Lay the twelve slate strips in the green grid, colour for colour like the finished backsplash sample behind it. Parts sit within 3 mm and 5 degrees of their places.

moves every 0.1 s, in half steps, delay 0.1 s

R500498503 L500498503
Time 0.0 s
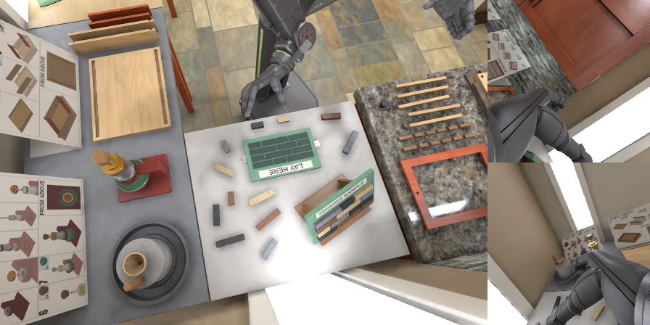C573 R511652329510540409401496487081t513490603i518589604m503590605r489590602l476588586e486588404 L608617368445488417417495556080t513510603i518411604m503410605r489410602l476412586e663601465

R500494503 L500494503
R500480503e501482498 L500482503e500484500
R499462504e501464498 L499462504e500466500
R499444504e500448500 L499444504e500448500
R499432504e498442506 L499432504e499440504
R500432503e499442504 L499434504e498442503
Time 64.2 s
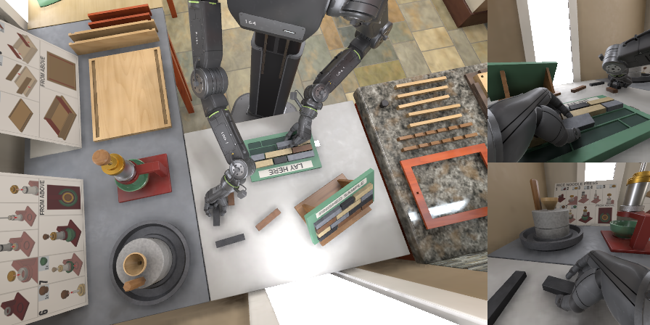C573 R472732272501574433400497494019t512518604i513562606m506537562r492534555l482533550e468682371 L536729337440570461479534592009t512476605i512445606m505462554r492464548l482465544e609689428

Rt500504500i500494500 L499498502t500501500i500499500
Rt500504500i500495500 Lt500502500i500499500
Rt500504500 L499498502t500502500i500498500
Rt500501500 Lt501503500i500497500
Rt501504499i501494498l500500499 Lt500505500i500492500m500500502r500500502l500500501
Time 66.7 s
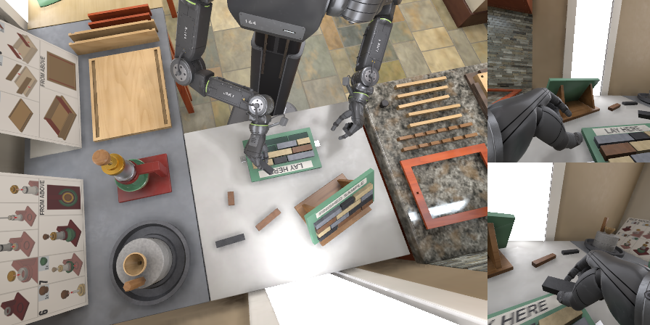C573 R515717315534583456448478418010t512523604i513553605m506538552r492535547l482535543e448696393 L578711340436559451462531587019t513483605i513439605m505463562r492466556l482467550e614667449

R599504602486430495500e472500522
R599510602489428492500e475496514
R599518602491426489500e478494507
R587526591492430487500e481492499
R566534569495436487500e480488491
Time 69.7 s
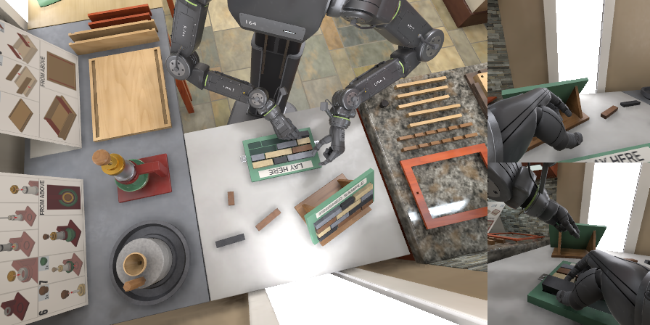C573 R547728345571570489518467408009t513524604i513553605m506538552r491536547l482535543e442697400 L555707313442570458464524590019t513483605i513439605m505463562r492466556l482467550e634673399

L399508401512504494500
L397508400512506496500e400562385
L396510401511506498500e396548391
L396510401510506500500e391538398
L395514403509506501500e387530407
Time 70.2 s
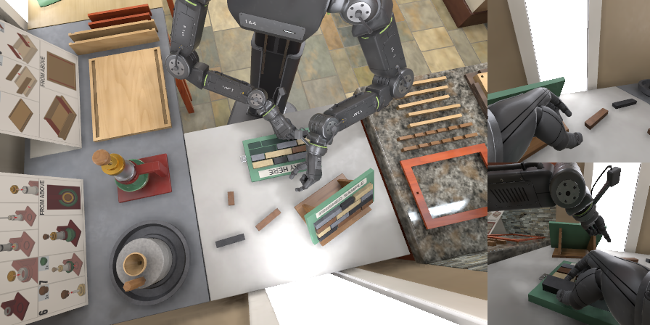C573 R546728345572569489519466408009t514524604i513554606m506538552r491536547l482535543e442697401 L536710293445576466467518593019t513483605i513439605m505463562r492466556l482467550e617687375

L395516403509506501500e385520413
L395518403508506503500e384510418
Rt499510497i502487496 L395522403507504505500e381500423
L396524404505504506500
L398528405506504509500
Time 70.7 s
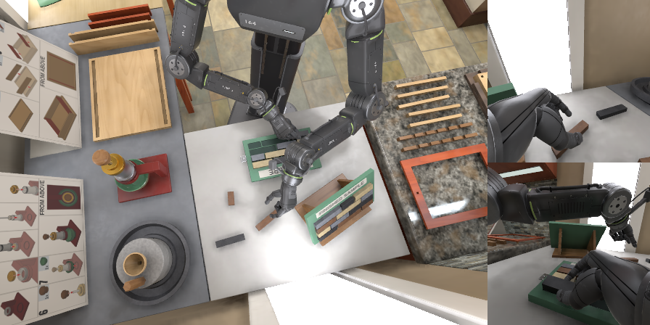C573 R546728345572569489519466408009t514524604i513554606m506538552r491536547l482535543e442697401 L515715273443577473470511595019t513483605i513439605m505463562r492466556l482467550e594691357

L398532408506504509500
L399538414506504509500
L415540430506504509500
L433540450504504508500
R500500503 L459528475503502507500
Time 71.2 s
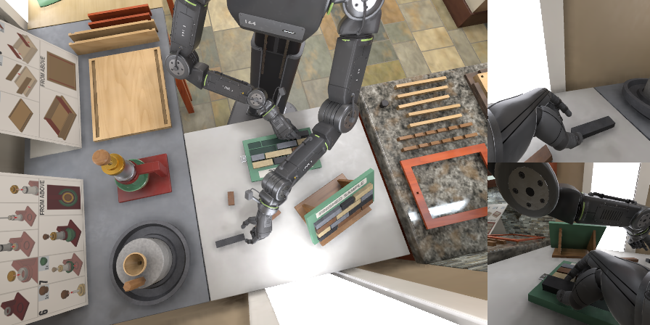C573 R546728345572569489519467408009t514524604i513554605m506538552r491536547l482535543e442697401 L497723254438576478472505596019t513483605i513439605m505463562r492466556l482467550e569685344

hold
Rt497510497
hold
hold
hold
hold
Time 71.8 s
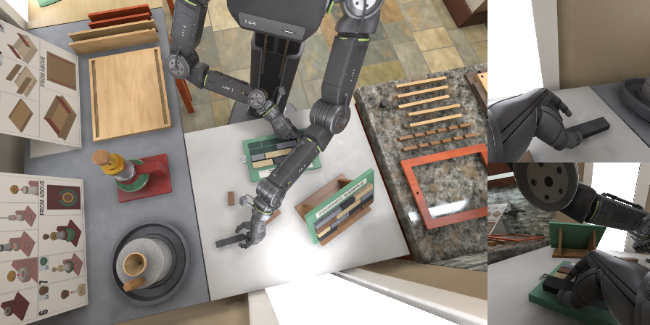C573 R546728346572569489519466408009t513525604i513554606m506538552r491536547l482535543e442697401 L493725252436574479473504596019t513483605i513439605m505463562r492466556l482467550e562683342

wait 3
R499500502498500503500 L486516500
R499500502495502507500 L473534493
L469540492
L473532496
L486518500
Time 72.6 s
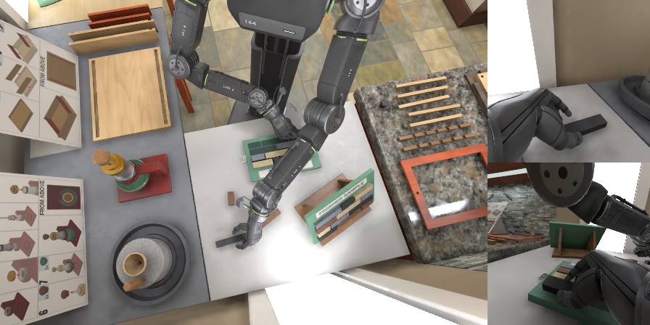C573 R546728346570570488519466408009t513525604i513554605m506538552r491536547l482535543e442697401 L489730251436574479473504596019t513483605i513439605m505463562r492466556l482467550e555681341

R499500502
hold
hold
hold
Rt498505499i501493498 Lt500495500i500505500
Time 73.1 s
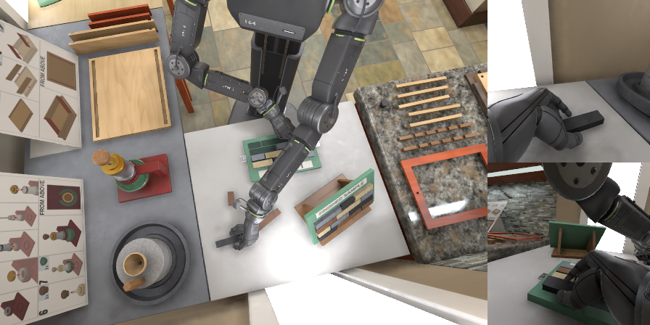C573 R546728346570571488519465408009t513525604i513554606m506538552r491536547l482535543e442697401 L488732251436574479473504596019t513483605i513439605m505463562r492466556l482467550e551679341

Rt500501500i500499500
Rt500499500i500501500 Lt500495500i500505500
Rt500498500i500501500 Lt500495500i500505500
Rt499497500i500501500 Lt500499500i500501500
Rt499496500i500502500 Lt500495499i500506499m500500499r500500499
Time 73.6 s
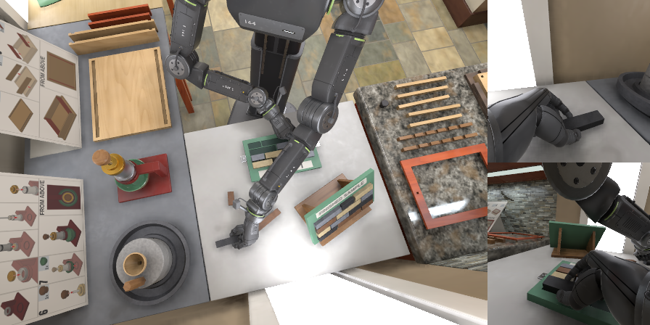C573 R546728346570571487519465408011t514524604i512556606m506538552r491536547l482535543e442697401 L487732251436574479473504596011t513477605i513444606m505463562r492466556l482467550e551679341

Rt499492500i500506499m500499504r500499503l500500502 Lt500492498i501509498m500500497r500500497l501500498
Rt498491500i500507499m500498506l500499503
Rt498490501i500504500m500499507r500498506l500498505 Lt501491498i502509498m500500497
Rt497490501i500501500m500500506r500500504 Lt501494499i501506499m500500497r500500498l500500498
R500498503t497490501i500499500r500500503l500500503 Lr500500498l500500498
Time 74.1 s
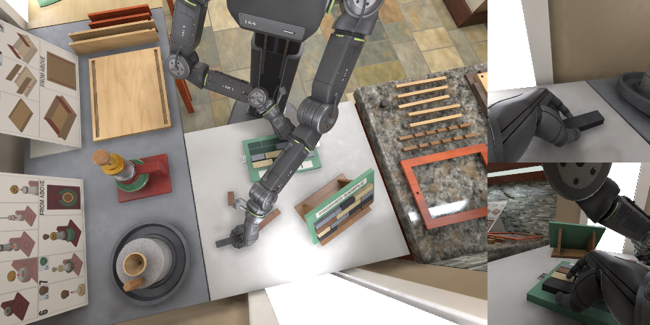C573 R546728345570571487519465408017t514520603i512562605m506536558r491535550l481534546e442697401 L487732251436574479473504596009t513476604i513446606m505463559r492466553l483467548e551679341

R500494503r500500502l501500501 Lm500500497r500500498
R497482500t496491501m499500501l501500501 L500494503m500500499r500499498l500499499
R488468496501502498500t496492501l501500501 L499486502t500495499i501505499
R465456487501502496500r500500501e461476482 L502472511500500497500
R435450478502504494500t501505500m500500501r500500501l500500501e436462486 L508456527499500492500m500500501
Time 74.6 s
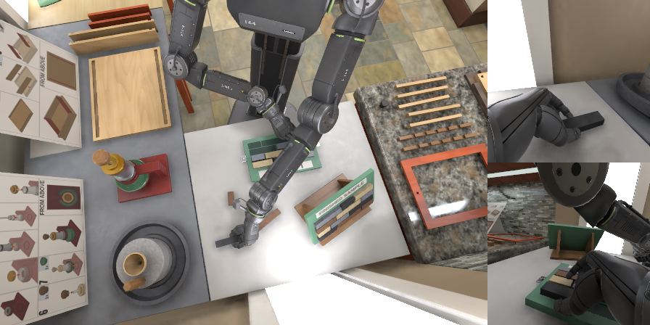C573 R545725345570570487518466408027t511510605i513562605m505537562r491534554l482533549e441696400 L487731251436574479473504596009t513476605i513445606m506463556r492466550l482466546e551679341

R407452466503506492500t502508499e419452494 L518448554498500486500r500500501e572540519
R391458460503506492500e413448505 L527446586496500478500
R386464456501506491500r500499501e417446513 L536450612496500475500
R384472457501506491500e421446518 L542458628494502474500
R383476454501508491500e429446521 L543468633495502477500i500506498
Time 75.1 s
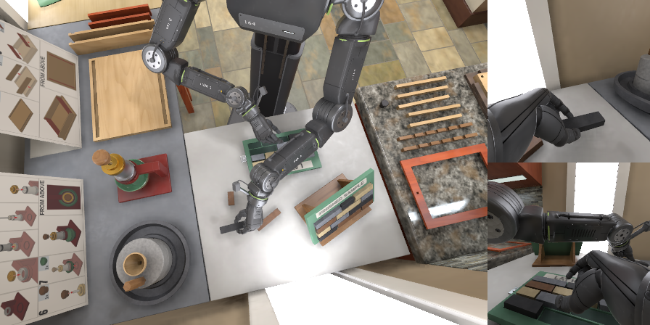C573 R525716337573567486513466407020t512517604i513562605m505537562r491534555l482533550e426687399 L492722264447581477473510596009t512476605i513445606m506463557r492466551l482466546e565687346

R383482454503508490500 L544476635493502478500t501494499r500500499
R383484451503508490500 L545482633493502483500t501494498m500500499
R383486451501506491500 L545486633491502489500t502491498i501508498l500499499
R381486450503506492500 L545490633489502495500t502489497i502510497m500500498r500499498l500499498e572528568
R382488448503506492500 L546494636487504498500t502488497i502512497m500500498e577522572
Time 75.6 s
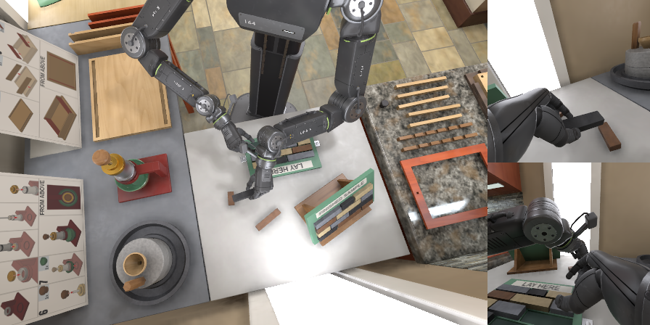C573 R501713327576562483506467406019t512517604i513562605m505537562r491534556l482533550e413677404 L502717291457586472476518595009t513476605i513446605m506463556r492466550l482466545e581695358

R393490451503508492500 L547498634486506502500i502512496m500500498r500499498e580516577
R414492459501506491500 L549504635485506507500t501488496m500500498l500500499e583508586
R439494472502506494500 L549510635485508511500m500499498r499499498e586500593
L549520635484508516500e588490597
L543530619484510518500
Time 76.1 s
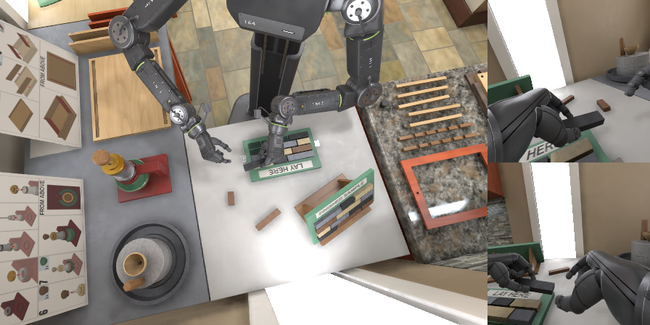C573 R482711318579558481501469405019t512517604i513562605m505537562r491534556l482533550e407670406 L511717318453581465478528594009t513476604i513446605m506462553r492464547l482465543e598698374

L534538590486510517500
L522536559488508514500
L511526533
hold
hold
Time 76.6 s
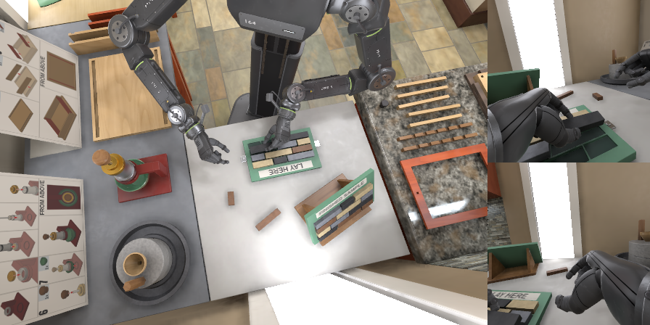C573 R482711318579558481500469405019t512517604i513562605m505537562r491534556l482533550e406669406 L517723332444573461480534592009t513476604i513447605m506462553r491464547l482465543e610696389

R502498501
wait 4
L503498500
R503500502
hold
hold
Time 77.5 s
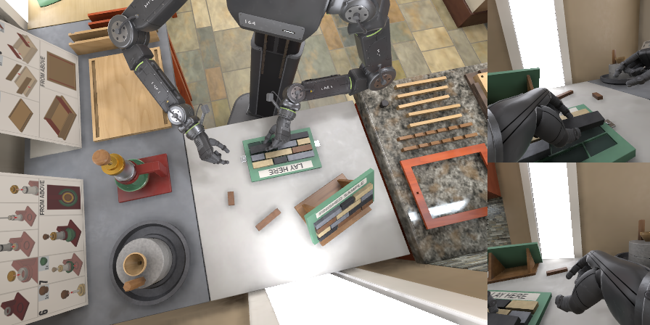C573 R482711318579558481500469405019t512517604i513562605m505537562r491534556l482533550e407669405 L517723332444573461480534592009t513476604i513447605m506462553r491464547l482465543e610695389

R500498503
hold
L500502503
L500512503499500502500
L500522503498500503500
L500524503
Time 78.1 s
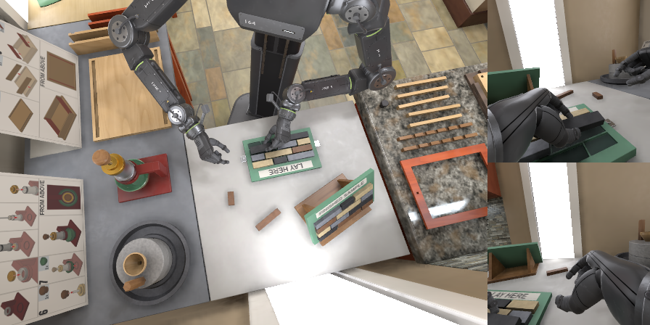C573 R482711318579558481500469405019t512517604i513562605m505537562r491534556l482533550e407669406 L517725332443573461480534592009t513476604i513447605m506462553r491464547l482465543e610695389

L500522503
L499514502499502502500
L499510502499502504500
L499506502498502506500
L500506503499502509500
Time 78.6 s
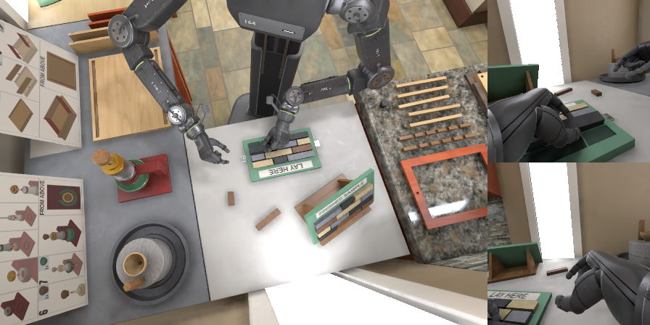C573 R482711318579558481500469405019t512517604i513562605m505537562r491534556l482533550e407669406 L516728332442571461480534592009t513476604i513447605m506462553r491464547l482465543e610696390

hold
L502502504499502504500
hold
hold
hold
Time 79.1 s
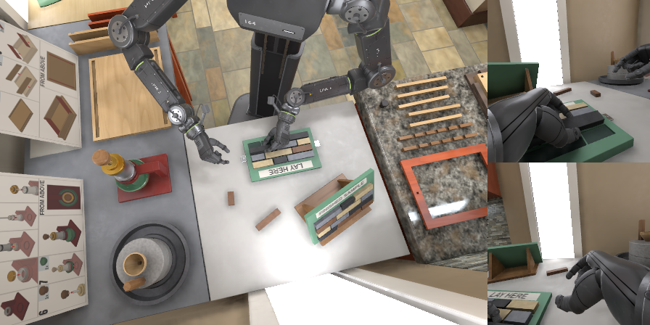C573 R482711318579558481500469405019t512517604i513562605m505537562r491534556l482533550e407669406 L516729332439569461480534592009t513476604i513446605m506462553r491464547l482465543e610696391

Lt501491498i501509498
L500498503t500497499i500503499
Lt500501500i500499500
Lt500502500
Lt500502500i500499500
Lt500503500i500498500
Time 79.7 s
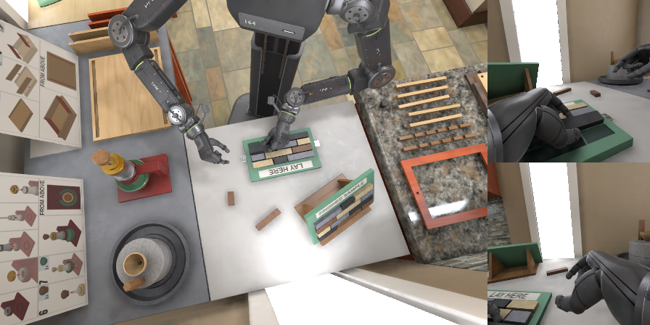C573 R482711318579558481500469405019t512517604i513562605m505537562r491534556l482533550e407669406 L516729333439569461480534592011t513477604i513444605m506462553r491464547l482465543e610696391

Lt500504500i500495500m500500501r500501501l500500501
Lt500504500i500495500m500501505r500500503l500501503
L502498501i500494500r500501503
Lt500503501m500500505r500501506l501501504
Li500495500m500500505l501501503
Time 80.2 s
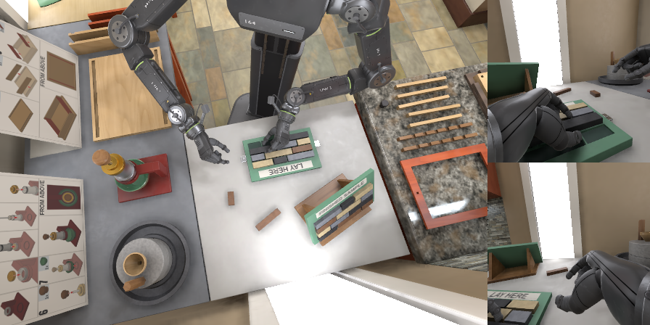C573 R482711318579558481500469405019t512517604i513562605m505537562r491534556l482533550e407669406 L516729333439569461480534592016t513481604i513441605m506463556r491464549l481466545e610696391

L502494501t500501500i500495500r500500503l501501503
L500488500t500501500i499495500m500501503r500500502
L500472500e505496489
L502458501l500500501e506494487
L500462503i500502500e505494489
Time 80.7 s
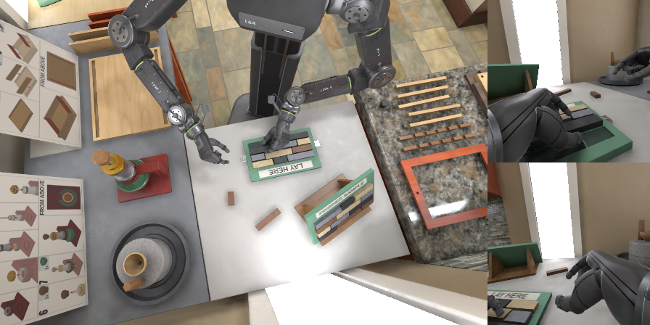C573 R482711318579558481500469405019t512517604i513562605m505537562r491534556l482533550e407669405 L516727332439569461480534592020t513483604i513436605m506463562r491466554l482467549e611695391

Lr500501501
Li500503500
L502498501
hold
hold
hold
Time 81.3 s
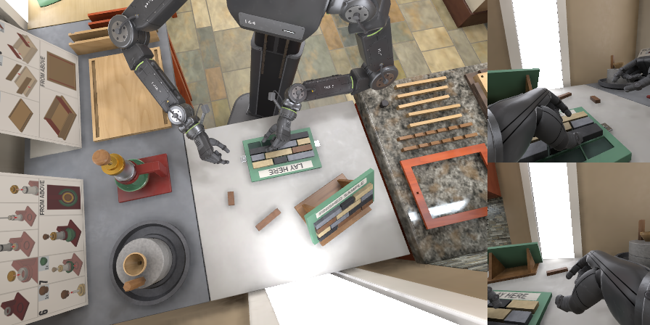C573 R482711318579558481500469405019t512517604i513562605m505537562r491534556l482533550e407669406 L516722333439569461480534592019t513483605i512439605m506464562r491466556l482467550e611694389

L500498503
R502490501e501492498 L500490503e498492499
R502474501e501476498 L500474503e498476499
R502454501e498458499 L502454501e498458499
R500438503e497442498 L502438501e501448498
R500434503e497438498 L502434501e501446498
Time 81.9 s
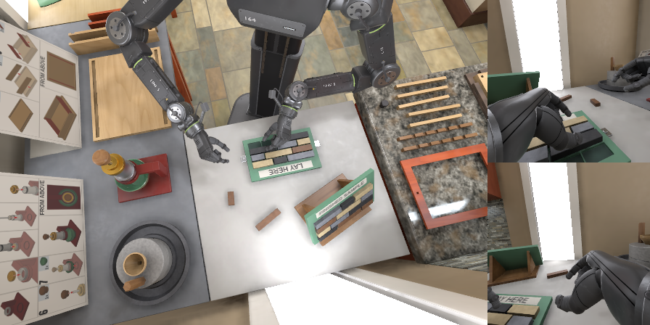C573 R482706318579558481500469405019t512517604i513562605m505537562r491534556l482533550e406666405 L516718333439569461480534592019t513483605i512439605m506464562r491466556l482467550e612691389

R500438503e497440498 L502438501e500446497
R502442501e500444497 L502444501e498448499
R502446501e501448498 L500448503e498448499
R502454501e504452501 L500454503e497448500
R502468501e506466502 L500468503e497456500
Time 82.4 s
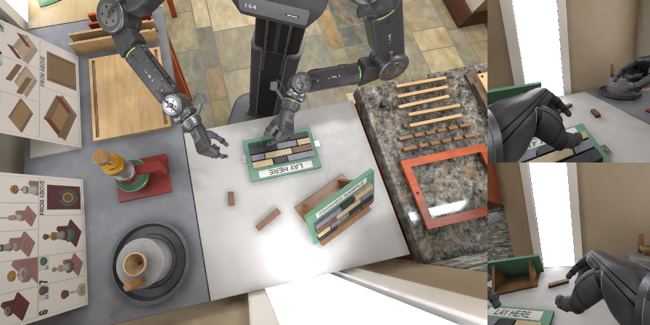C573 R482694318579558481500469405019t512517604i513562605m505537562r491534556l482533550e406654405 L516706333439569461480534592019t513483605i512439605m506464562r491466556l482467550e612680389

hold
L502494501
hold
hold
L500484486502494497500
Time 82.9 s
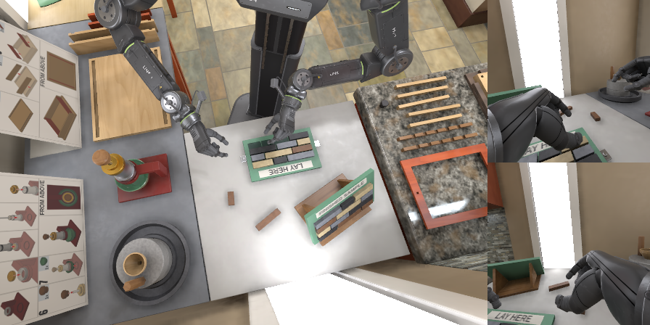C573 R482691318579558481500469405019t512517604i513562605m505537562r491534556l482533550e407650405 L516703333439569461480534592019t513483605i512439605m506464562r491466556l482467550e612675389

L502472467507486493500
L503476431514478488500
R500498503 L504492397519472484500e442520439
L505514376523470485500e432518430
L506528367524470487500e430514426
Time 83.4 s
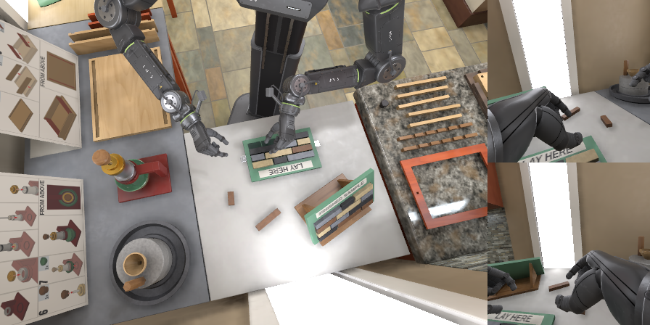C573 R482691318579558481500469405019t512517604i513562605m505537562r491534556l482533550e407650405 L517701320448575460471529591019t513483605i512439605m506464562r491466556l482467550e606677384

L509538367522472493500e433508432
L511546370520472499500e435504436
L514552373517474507500e439500444
L516558374512474514500e440498450
L518566378508474520500e442496457
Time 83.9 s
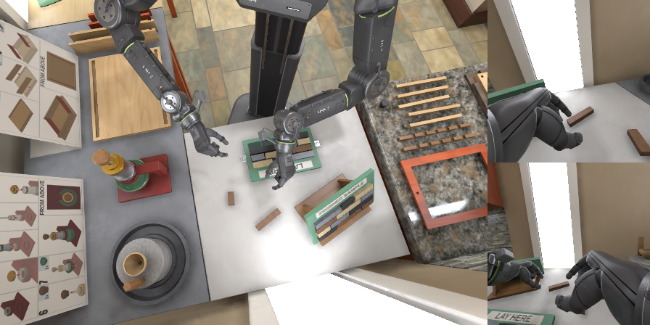C573 R482691318579558481500469405019t512517604i513562605m505537562r491534556l482533550e407650406 L518710293457582463454516587019t513483605i512439605m506464562r491466556l482467550e593679371

L521572387504476525500e443496462
L520570409501478526500e449498471
L522560435498480523500
L515540464498486516500
hold
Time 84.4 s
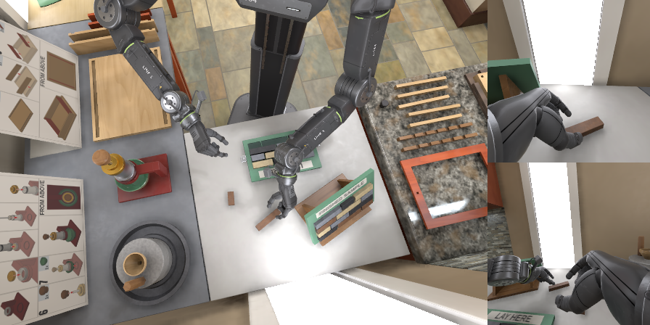C573 R482691318579558481500469405019t512517604i513562605m505537562r491534556l482533550e407650406 L522723273451576458439505579019t513483605i512439605m506464562r491466556l482467550e582679364

hold
hold
hold
L490518490
L481536482497500500500
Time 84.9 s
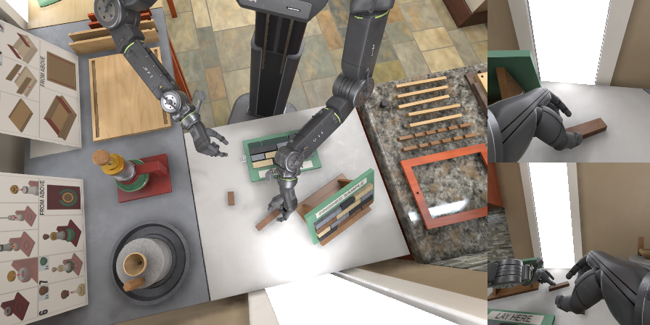C573 R482691318579558481500469405019t512517604i513562605m505537562r491534556l482533550e406650406 L522725271450575456437503578019t513483605i512439605m506464562r491466556l482467550e580679363

L475542480
L480534486
L489518492500500500500
hold
hold
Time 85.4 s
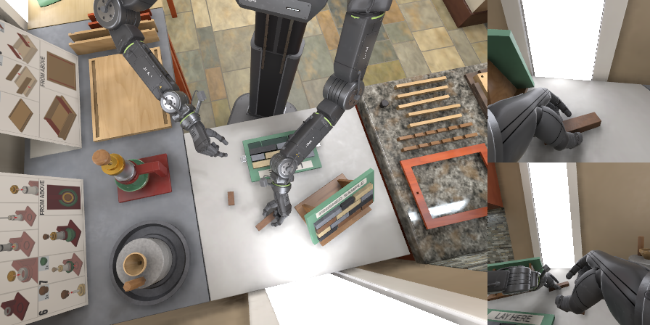C573 R482691318579558481500469405019t512517604i513562605m505537562r491534556l482533550e407650406 L518732268450574456437504578019t513483605i512439605m506464562r491466556l482467550e573678361

hold
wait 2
Lt500495500i500504500
hold
Lt500495500
Lt500495500i500504500
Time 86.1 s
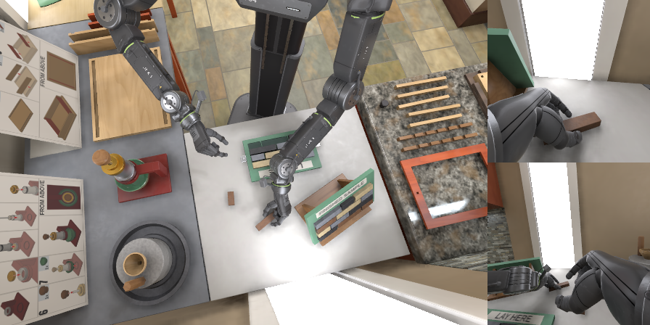C573 R482691318579558481500469405019t512517604i513562605m505537562r491534556l482533550e406650406 L518732268450574456437504578015t513480605i512441605m506464562r491466556l482467550e572678361

Lt500496500
Lt500501500i500504500
Lt500499499i500501500
Lt500494498i501505499r500500499l500500499
Lt501489497i502509497m500500497r500500497l501500498
Lt501488497i502510497
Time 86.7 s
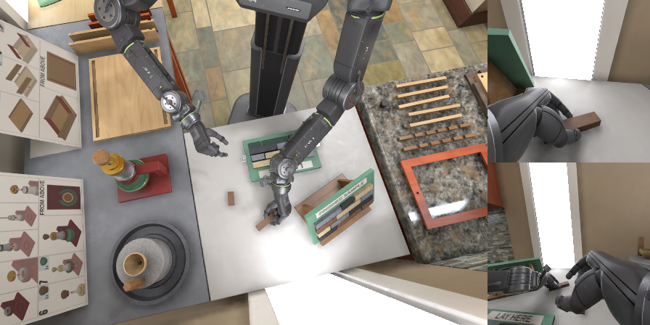C573 R482691318579558481500469405019t512517604i513562605m505537562r491534556l482533550e406650406 L518732268450574456437504578010t513477604i513445605m506464562r491466555l482467550e572678361

L500494503i501510497l501499498
L500486503m500500497r500500498l501500498
L503472510501502498500r500500498
L504456525502506494500m500500497r500500498l500500498
L507446552503510485500e552504517
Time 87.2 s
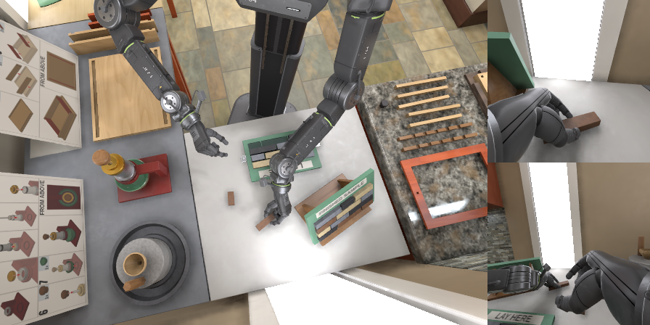C573 R482691318579558481500469405019t512517604i513562605m505537562r491534556l482533550e406650406 L518730268450574456437504578008t513475604i513446605m506464557r492467552l483467547e573678361

L509444585503514478500m500500497r500500498l500500498e565506529
L510450610502518472500e570508540
L513460627501520471500e570508550
L514468632499520474500m500499499r500499498l500499499e567506555
L514476635496520478500e566504559
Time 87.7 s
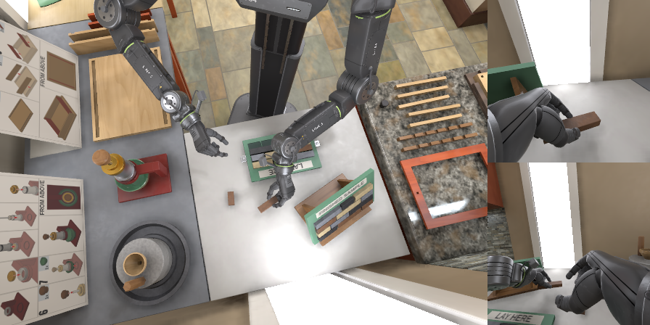C573 R482691318579558481500469405019t512517604i513562605m505537562r491534556l482533550e407650406 L520720284458582462446511583008t513475604i513446605m506464554r492467549l482467544e586680368

L513482637493520483500e565500564
L515488638488522489500e567496568
L516494639486524495500e571490573
L516500639483526503500e573482577
L516508639483528507500e573476577
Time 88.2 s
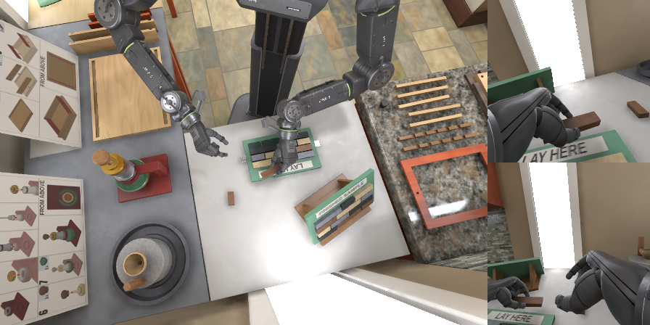C573 R482691318579558481500469405019t512517604i513562605m505537562r491534556l482533550e407650406 L523717312462585462461522589009t513475604i513446605m506463553r492466548l482466544e600680381

L516518639481530513500e570470574
L516528622481528516500e559470562
L513540593483526517500
L509538560488522514500
L506528533
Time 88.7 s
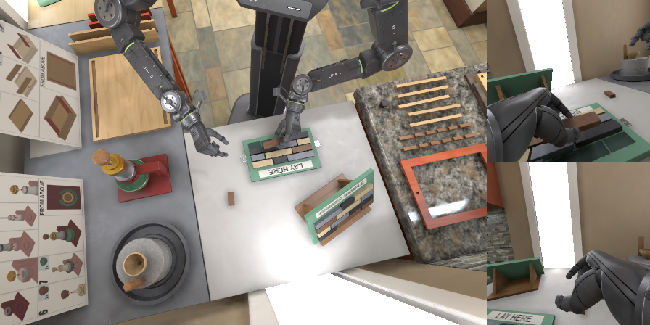C573 R482691318579558481500469405019t512517604i513562605m505537562r491534556l482533550e407650406 L526720337448576460475532592009t513475604i513446605m506463553r492466548l482466544e613674395

hold
L501504506499502502500
hold
L500498503
hold
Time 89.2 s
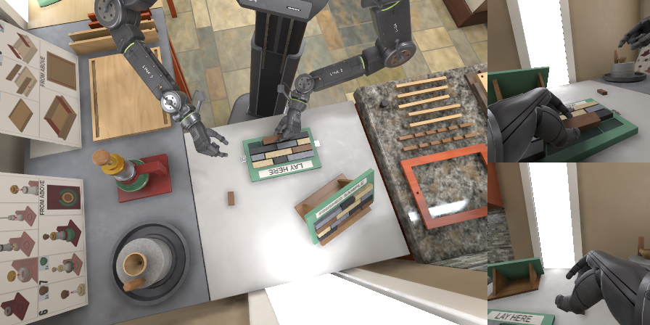C573 R482691318579558481500469405019t512517604i513562605m505537562r491534556l482533550e407650406 L526724341443573461480533592009t513475604i513446605m506463553r492466548l482466544e615673396

R502496501500502500500 L502500501
R501488498502510501500 L500510503
R503482492505522503500 L500520503
R505494479510540507500e515524503 L499522504
R509514467513554509500e536550498 L498520503497500500500
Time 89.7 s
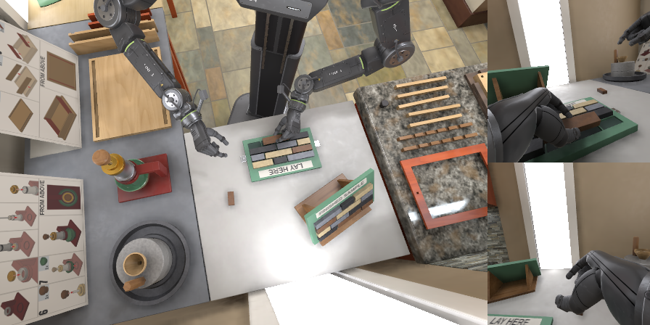C573 R482689317577559476493471405019t512517604i513562605m505537562r491534556l482533550e406649406 L526726341443573461480534592009t513475604i513446605m506463553r492466548l482466544e614674397

R511534461517564510500 L498512503499500502500
R512548459519566511500 L499508502498500503500
R512552459519568508500 L500506503498502506500
R511556461518568506500 L501506506498502506500
R511558464518568503500e599570472 L501504506499502504500
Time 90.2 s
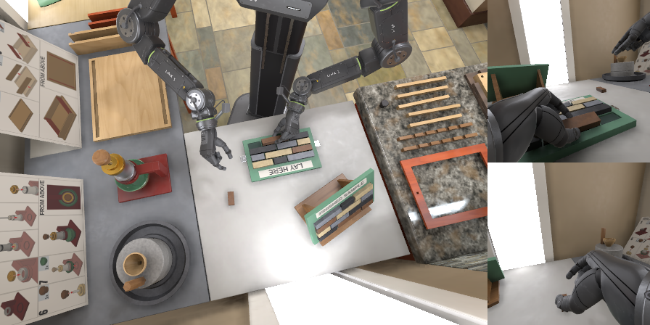C573 R483697308558568455455480413019t512517604i513562605m505537562r491534556l482533550e417661404 L526728341442571461480534592009t513475604i513446605m506463553r492466548l482466544e612675397

R510560465517568500500e604562468
R509562467516566499500e609554464 L500500503
R509562467512566496500e616546465
R510562468511566495500e619536464
R510562468506566495500e622526459
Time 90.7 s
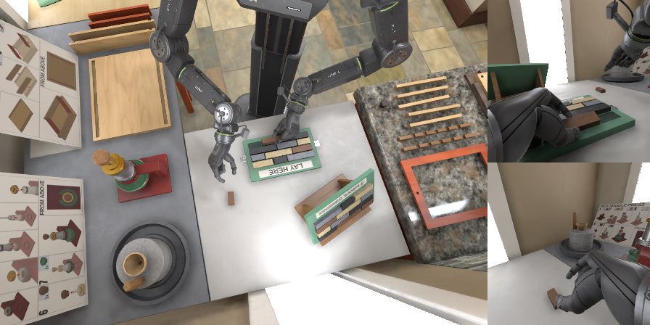C573 R484710299534573442420490440019t512517604i513562605m505537562r491534556l482533550e437674398 L526729341440570461480534592008t513475604i513445605m506463553r492466548l482466544e613675397

R509564470505566493500e625514456
R510564473503564495500e625502452
R508554479502560494500e614490451
R509542484501550496500e595480450
R506524492500534497500e561482462
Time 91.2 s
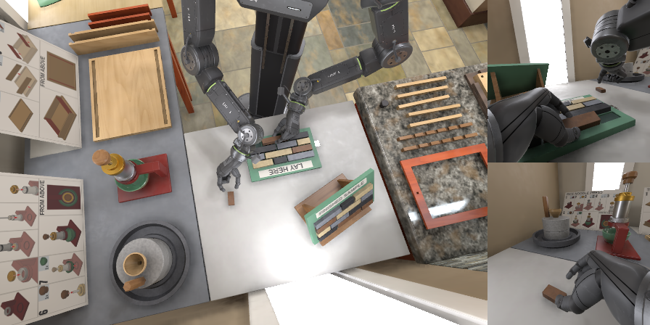C573 R484723293510574434402496480019t512517604i513562605m505537562r491534556l482533550e461677389 L526729341440570461480534592008t513475604i513445605m506463553r492466548l482466544e613675397

R504512498500518500500
R500504503
hold
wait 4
R496496502
hold
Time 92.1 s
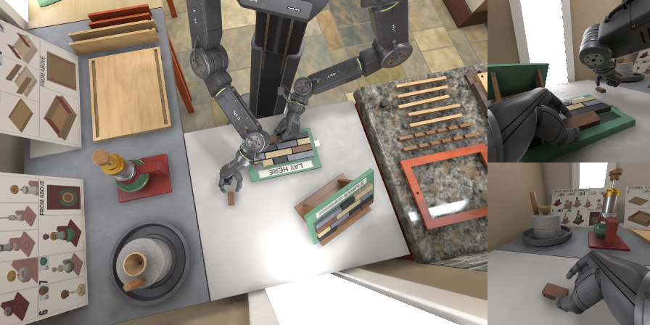C573 R485725292503574433400496491019t512517604i513562605m505537562r491534556l482533550e469674385 L526729341440570461480534592008t513475604i513445605m506463553r492466548l482466544e613675397

hold
hold
hold
Le496502517
L499498502499500502500e486508551
Le472510588
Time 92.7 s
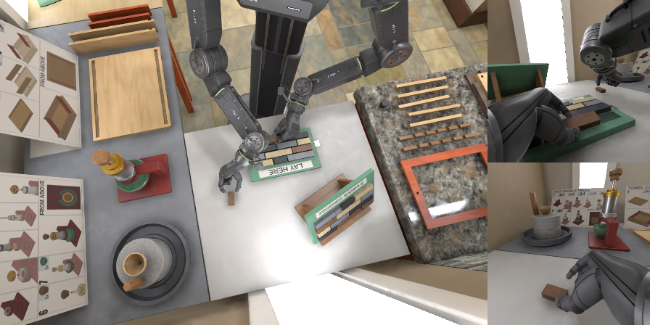C573 R485725292503574433400496491019t512517604i513562605m505537562r491534556l482533550e468675385 L526729341440570461480534592008t513475604i513445605m506463553r492466548l482466544e613675397

Le457512609
Le444508617
L500500503e429506617
Le417502613
Le405498606
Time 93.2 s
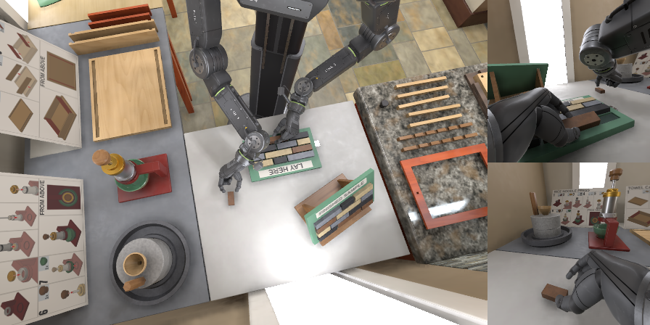C573 R485725292503574433400496491019t512517604i513562605m505537562r491534556l482533550e468675385 L525728341439569461480534592008t513475604i513445605m506463553r492466548l482466544e604677418

Lt500493498i501508498r500499499l500499499e403494591
Lt500498500i500502500r500499500l500499500
L500498503t500501500i500499500r500501500l500500501
Lt500502500i500499500r500501500l500501501
Lt499503500i500499500l500501500
